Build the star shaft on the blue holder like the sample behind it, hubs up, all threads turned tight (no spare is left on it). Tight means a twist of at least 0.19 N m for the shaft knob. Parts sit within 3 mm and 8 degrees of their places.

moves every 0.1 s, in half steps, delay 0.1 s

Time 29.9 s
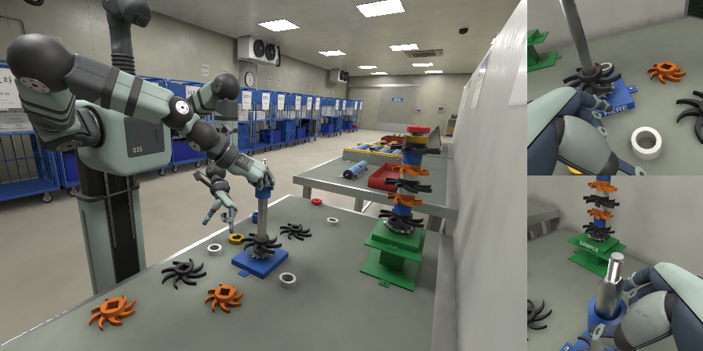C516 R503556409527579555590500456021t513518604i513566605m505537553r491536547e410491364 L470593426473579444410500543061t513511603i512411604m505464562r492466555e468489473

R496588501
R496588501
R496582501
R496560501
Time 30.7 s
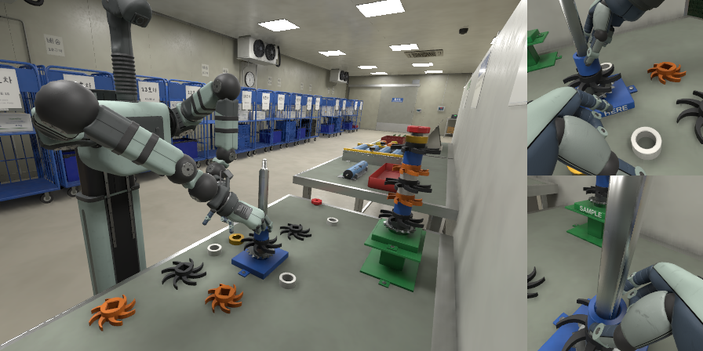C516 R503583409527579555590499457020t513519604i513567605m505537553r491536547e417506363 L470593426473579444410500544061t513511603i512411604m505464562r492466555e468489473

hold
R496498499t500511498i500487498
R495496497t500504500i500496500
R494496496t500499500i500501500
R492496490
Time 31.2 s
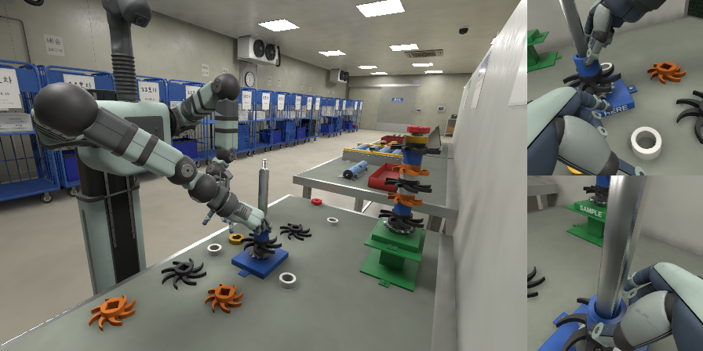C516 R503583409527579555590499457021t514519605i513568605m505537553r491536547e416506363 L470593426473579444410500544061t513511603i512411604m505464562r492466555e468489473

R480490466t500499500
R470484441t500499500i500499500
R460490418502496499500t499494500i500503500m500499503r500499502
R456502405502490499500t499490500i500507500m500500505r500498505
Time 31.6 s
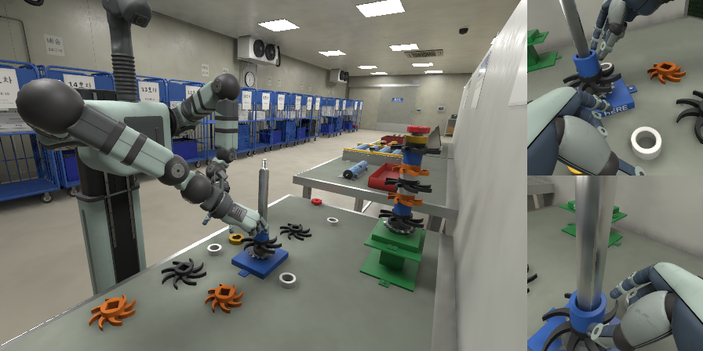C516 R498581399527579555590500457023t514517605i513568605m505537553r491536547e407505356 L470593426473579444410500544061t513511603i512411604m505464562r492466555e468489473

R455514403500480500500t499487500i500510500m500500505r500498505
R458526404500470500500t499487500i499511500m500500505r500499505
R460532404500466500500t500487500i500511500m500500504r500500504
R460534406500466500500t500488500i500510499m500500503r500500503
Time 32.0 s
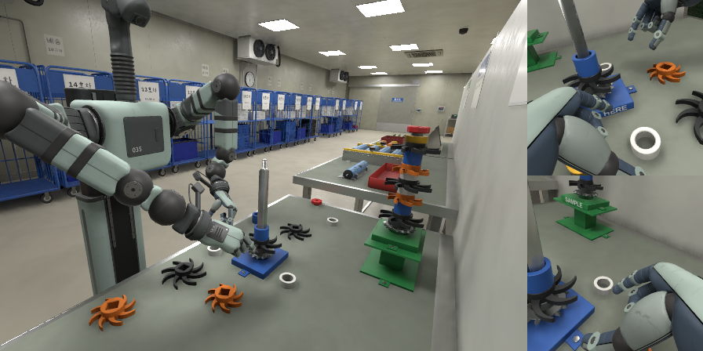C516 R489585378517579559596500473043t513503605i513580606m505537559r491534553e397509350 L470593426473579444410500544061t513511603i512411604m505464562r492466555e468489473

R464528417500470500500t500489498i500507498m500500502
R470522434500476500500t500493498r500500501
R482512466500486500500t500496499
R494502494501494502500
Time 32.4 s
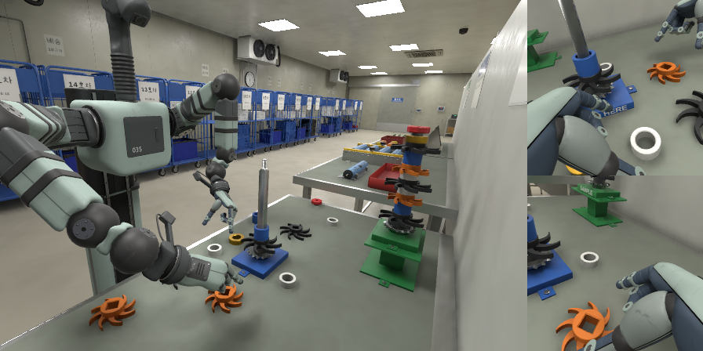C516 R481591361505579561600500493058t513491603i513586605m505537562r491534555e396515348 L470593426473579444410500544061t513511603i512411604m505464562r492466555e468489473

Ri500503499
hold
R499498503
hold
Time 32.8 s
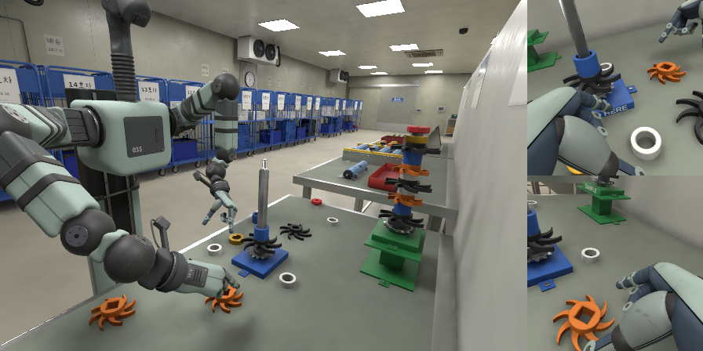C516 R481591361503579562600500494060t513490603i513588604m505537562r491534555e396515349 L470593426473579444410500543061t513511603i512411604m505464562r492466555e468489473

hold
R501500502
hold
hold
hold
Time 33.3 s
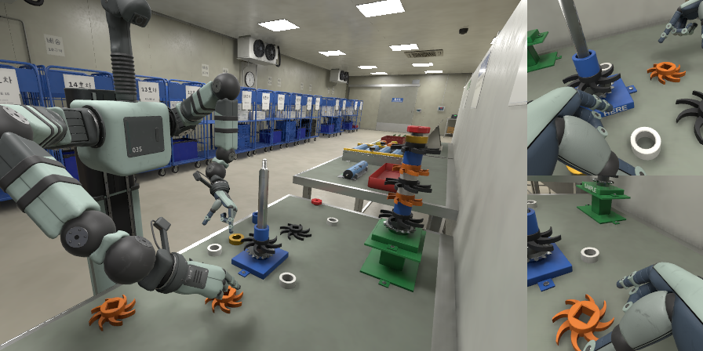C516 R481592361503579562600500494060t513490603i513588604m505537562r491534555e397516349 L470593426473579444410500544061t513511603i512411604m505464562r492466555e468489473

R508510516t500503501i500496501
R515526531t500506501i500493501
R516534535t500509501i500491501
R512534530t500511500i500492499
